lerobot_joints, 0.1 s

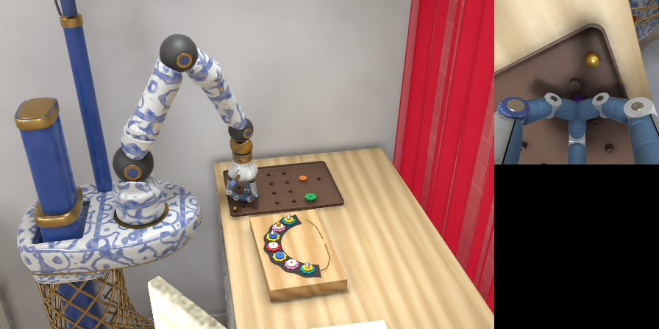R joints -1 21 17 134 -14 26 -95, 373 97 858, 1 1 -100, -58 82 0, 0, tips 0 -6 133, 5 4 132, -6 4 133. Torso joints 522. Base. Camera 245 -1366 1871, 8 85 -52, 99 -12 -4
{"j1.pos": -1.1, "j2.pos": 21.4, "j3.pos": 17.5, "j4.pos": 133.8, "j5.pos": -14.0, "j6.pos": 25.8, "j7.pos": -95.2, "grip.pos": 0, "thumb_x.pos": 0.0, "thumb_y.pos": -6.2, "thumb_z.pos": 132.7, "index_x.pos": 5.4, "index_y.pos": 3.8, "index_z.pos": 132.4, "middle_x.pos": -6.4, "middle_y.pos": 4.2, "middle_z.pos": 133.0, "t1.pos": 521.8, "forward.pos": 0.0, "left.pos": 0.0, "turn_left.pos": 0.0}

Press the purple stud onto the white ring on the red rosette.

{"j1.pos": 0.0, "j2.pos": 21.4, "j3.pos": 17.6, "j4.pos": 133.5, "j5.pos": -14.3, "j6.pos": 26.0, "j7.pos": -96.0, "grip.pos": 0, "thumb_x.pos": 0.0, "thumb_y.pos": -1.1, "thumb_z.pos": 129.8, "index_x.pos": -2.5, "index_y.pos": -1.5, "index_z.pos": 126.6, "middle_x.pos": 2.1, "middle_y.pos": -0.7, "middle_z.pos": 126.2, "t1.pos": 522.0, "forward.pos": 0.1, "left.pos": -0.2, "turn_left.pos": 0.0}
